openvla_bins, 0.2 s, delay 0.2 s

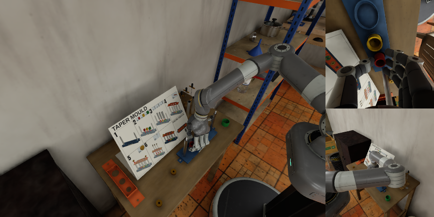R 159 183 908, -10 82 57, 47 54 -70, 27, tips 0 -26 176, 30 22 177, 0 25 178, -30 21 177. Base. Camera 822, -1 -72 -69

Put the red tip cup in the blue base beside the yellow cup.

128 130 130 128 128 128 21 128 128 128 128 128 128 128 128 128 128 128 128 128 128 128
